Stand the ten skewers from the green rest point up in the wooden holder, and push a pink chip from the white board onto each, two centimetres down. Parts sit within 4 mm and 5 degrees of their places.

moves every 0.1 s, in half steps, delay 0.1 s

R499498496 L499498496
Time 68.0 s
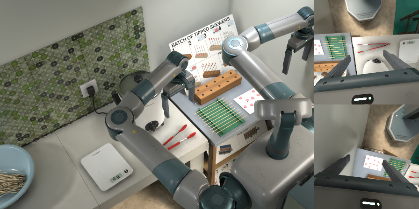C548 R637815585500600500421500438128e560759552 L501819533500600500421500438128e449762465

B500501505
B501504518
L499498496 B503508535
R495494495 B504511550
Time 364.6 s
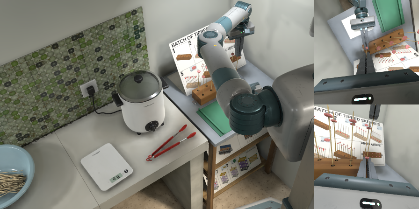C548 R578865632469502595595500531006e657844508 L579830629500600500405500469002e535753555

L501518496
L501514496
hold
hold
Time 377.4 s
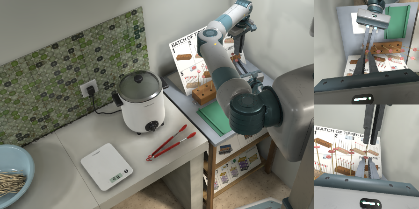C548 R578843632469500595595500531012e653845502 L579827629499600500422500438014e535751556

hold
hold
hold
hold
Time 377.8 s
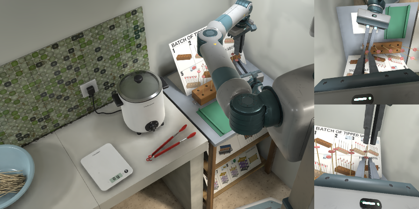C548 R578843632469500595595500531012e653845502 L579827629499600500422500438014e535751556

hold
hold
hold
hold
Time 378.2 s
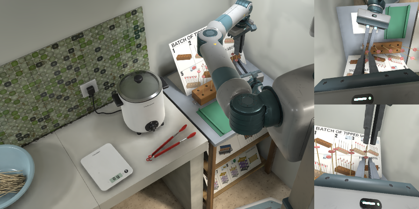C548 R578843632469500595595500531012e653845502 L579827629499600500422500438014e535751556

hold
hold
hold
hold
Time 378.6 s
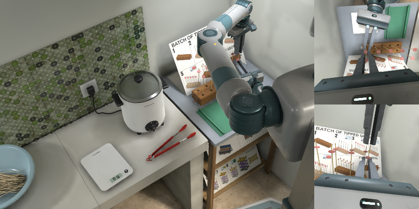C548 R578843632469500595595500531012e653845502 L579827629499600500422500438014e535751556

hold
hold
hold
hold
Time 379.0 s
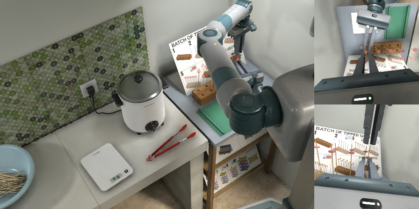C548 R578843632469500595595500531012e653845502 L579827629499600500422500438014e535751556

hold
hold
hold
hold
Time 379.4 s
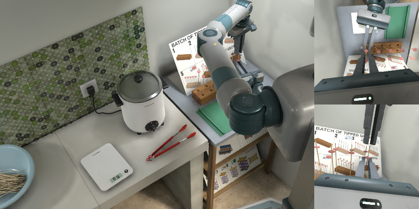C548 R578843632469500595595500531012e653845502 L579827629499600500422500438014e535751556

hold
hold
hold
hold
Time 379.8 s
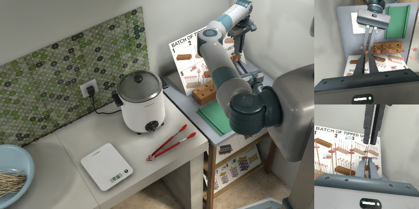C548 R578843632469500595595500531012e653845502 L579827629499600500422500438014e535751556

hold
hold
hold
hold
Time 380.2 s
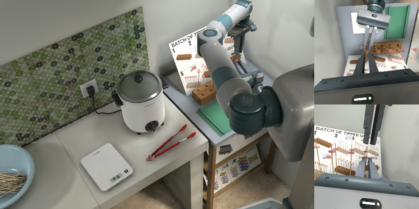C548 R578843632469500595595500531012e653845502 L579827629499600500422500438014e535751556

hold
hold
hold
L499502498500500500503
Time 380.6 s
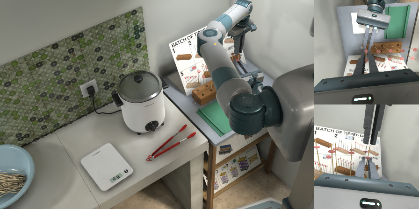C548 R578843632469500595595500531012e653845502 L579827629499600500422500438014e535751556

L499508498
L501516498
L501520496
L501520496
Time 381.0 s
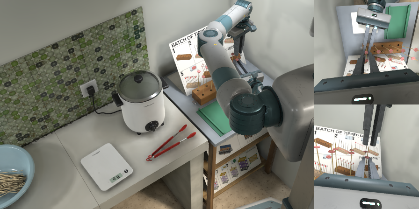C548 R578843632469500595595500531012e653845502 L579828629499600500422500438017e535752556

L499516496
L499510498
hold
hold
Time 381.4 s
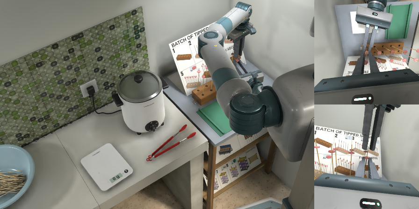C548 R578843632469500595595500531012e653845502 L578832629499600500422500438017e536754555

L501496498502500499483
hold
hold
L499498496
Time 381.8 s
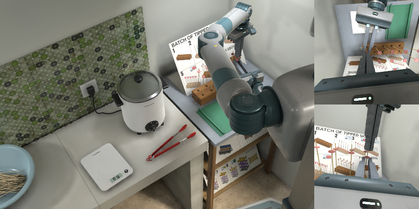C548 R578843632469500595595500531012e653845502 L579832629499600501422500438002e536754555

hold
hold
hold
hold
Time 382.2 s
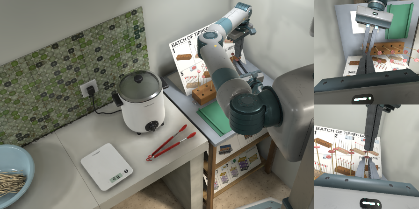C548 R578843632469500595595500531012e653845502 L579832629500600501422500438002e535754555

hold
hold
R499502498500500500497
R499504498
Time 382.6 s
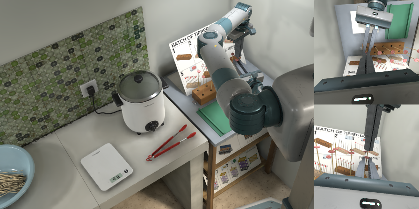C548 R578843632469500595595500531012e653845502 L579832629500600501422500438002e535754555

hold
hold
hold
R501498498
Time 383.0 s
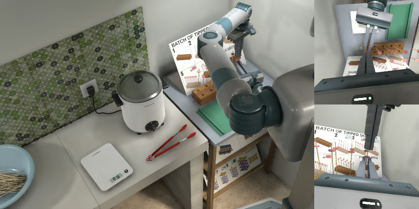C548 R578844632469500595595500531009e653845502 L579832629500600501422500438002e535754555

R501498498500500500503
R501498498500500500503
R499498498500500500497
hold
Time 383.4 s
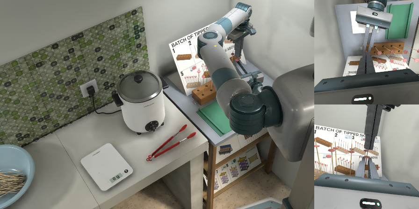C548 R578844632469500595595500531012e653845502 L579832629500600501422500438002e535754555

R499496498 L499500498
R499492498 L499504498
R499490498 L499508498
R499486498 L501510496
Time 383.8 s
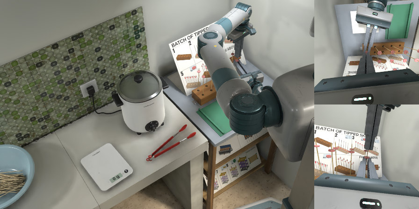C548 R578844632469501595595500531007e653845502 L579832629500600501422500438002e535754555

R499482498 L501512496
R499480498 L501514496
R499478498 L499514496
R499478498
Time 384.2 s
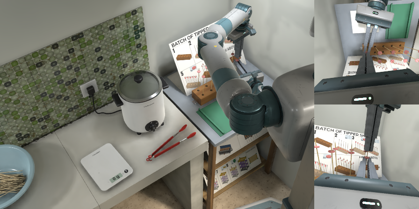C548 R578843632469501595595500531007e654845503 L579833629499600501422500438002e536754555

R499480498
R499482498
R499484498
R501484498
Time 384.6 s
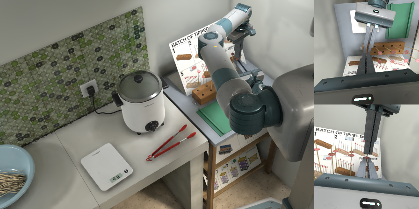C548 R578841632469501595595500531007e654845503 L578833629499600501422500438002e536754555

R501486498
hold
hold
hold
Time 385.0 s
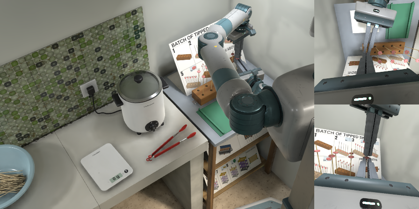C548 R578839632469501595595500531007e655845504 L578833629499600501422500438002e536754555

hold
L500510494
L500512494
L500512494
R499494498 L501512496
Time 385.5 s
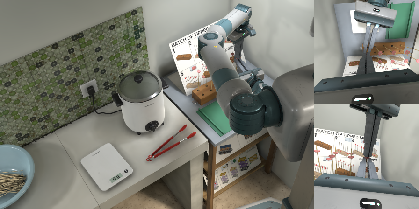C548 R578839632469501595595500531007e655845504 L579834629499600501422500438002e536755555

hold
hold
hold
hold
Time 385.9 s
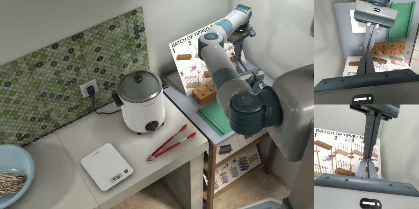C548 R578839632469501595595500531007e655845504 L579834629499600501422500438002e536755555

L500500494
R499496498 L500496494499500498513
R499498498 L501494496
hold
hold
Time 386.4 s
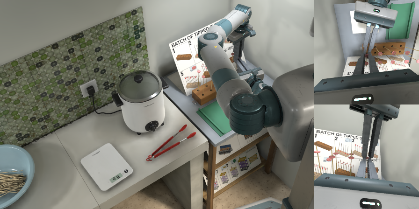C548 R577839632469500595595500531007e654844504 L579834629500600501422501438015e535755555

hold
hold
L499496496
L499486496
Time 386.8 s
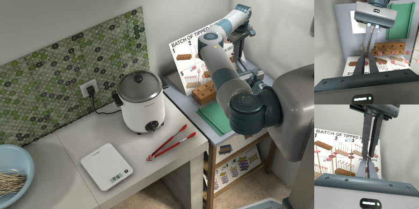C548 R578839632469500595595500531007e654844504 L579834629500600501422501438015e536755555

L499476496
L499462498
L499456498
L499456498
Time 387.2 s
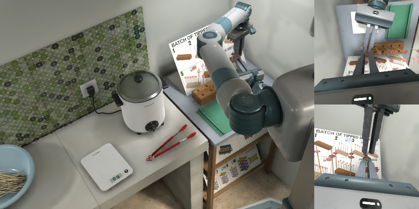C548 R578839632469501595595500531007e654845504 L579830629500600501422501438015e535753555

L501464496
L501476496
hold
hold
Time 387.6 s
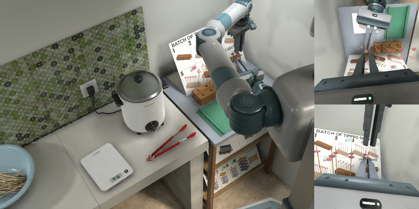C548 R578839632469501595595500531007e654845504 L579824629500600501422501438015e534750556

hold
hold
hold
hold
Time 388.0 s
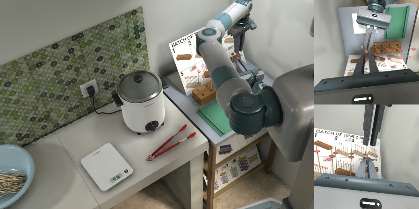C548 R578839632469501595595500531007e654845504 L579824629500600501422501438015e534749556

hold
hold
hold
hold
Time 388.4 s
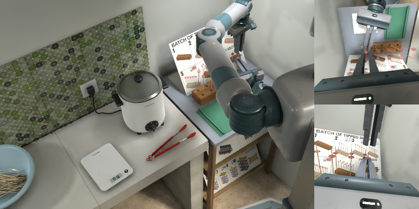C548 R578839632469501595595500531007e654845504 L579824629500600501422501438015e534749556

hold
hold
hold
hold
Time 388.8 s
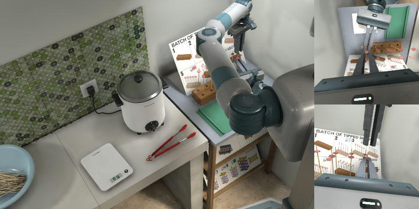C548 R578839632469501595595500531007e654845504 L579824629500600501422501438015e534749556

hold
hold
hold
hold
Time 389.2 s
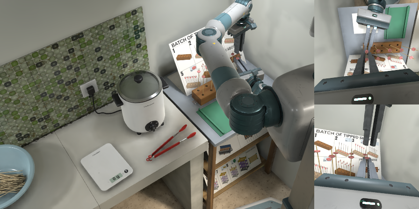C548 R578839632469501595595500531007e654845504 L579824629500600501422501438015e534749556

hold
hold
R501512498
R501522498502500499505
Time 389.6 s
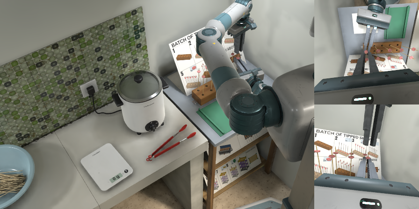C548 R578839632469501595595500531007e654845504 L579824629500600501422501438015e534749556

R499522496
hold
hold
hold
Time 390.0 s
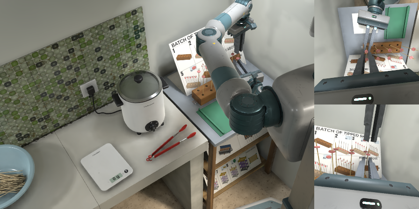C548 R578843632469500595595499531012e653845502 L579824629500600501422501438015e534749556

hold
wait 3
R502498499
hold
hold
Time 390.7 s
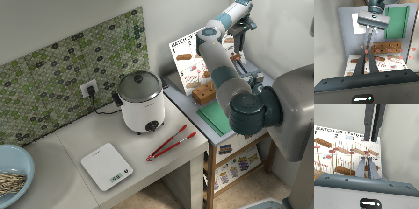C548 R578843632469500595595499531012e653845502 L579824629500600501422501438015e534749556

hold
hold
hold
hold
hold
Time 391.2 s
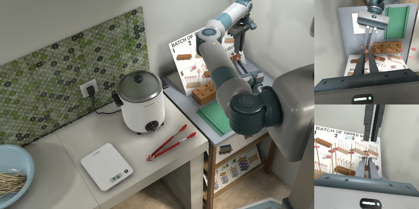C548 R578843632469500595595499531012e653845502 L579824629500600501422501438015e534749556

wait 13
R500498494 L499490498
R503498487 L499482496501500502500
R506498478 L493472489
R510496470 L486468479503500503540
R514496461 L472464466508500506540
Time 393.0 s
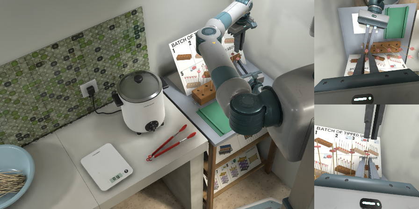C548 R578843631469500595595500531012e653845501 L578822628500600501422500438015e533748556

R514498453500500500540 L458464453510500508540
R519496441500500500540 L446468440513500511540
R522498430500500500540 L437474430513500511540
R524498423500500500540 L436476424516500512540
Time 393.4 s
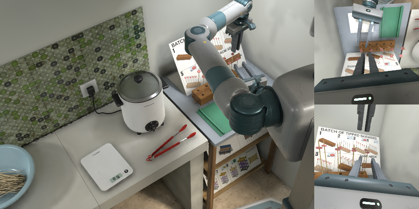C548 R581843623468500595595500532050e657846494 L572816622495600507422500438026e520744552

R525498425501500502540 L435478422514500513540
R520496438501500502540 L441482429514500513540
R515496456502500499536 L449484442511500509535
R508496477 L463490456508500508500
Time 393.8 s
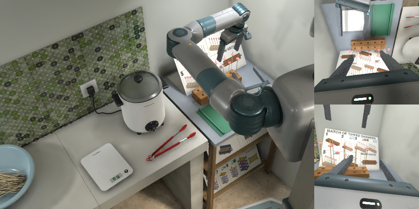C548 R585843610468501595595500532121e662847482 L561813609488598517421501438106e503739545

L475492470
R501498498 L487496483501500504500
hold
hold
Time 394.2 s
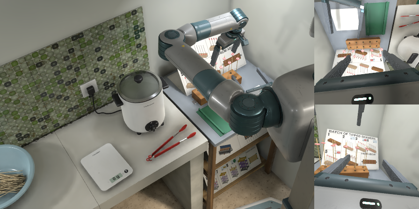C548 R585842608468500595595499532128e663847480 L556811603484597521421501438128e497738541

hold
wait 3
L504498499
hold
hold
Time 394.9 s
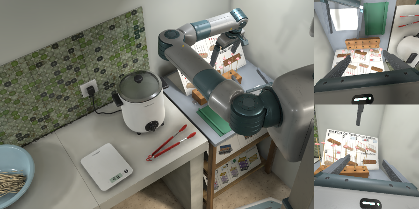C548 R585843608468500595595499532128e663847479 L555811603484597521421500438128e497738541

hold
hold
hold
hold
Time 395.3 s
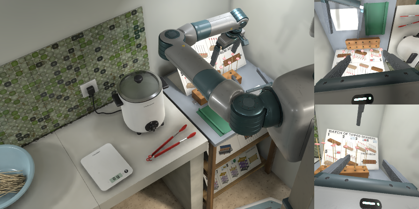C548 R585843608468500595595499532128e663847479 L556811603484597521421500438128e497738541

hold
hold
hold
hold
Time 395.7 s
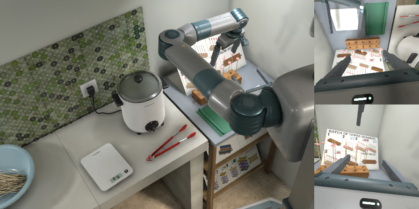C548 R585843608468500595595499532128e663847479 L556811603484597521421500438128e497738541

hold
hold
hold
hold
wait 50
done
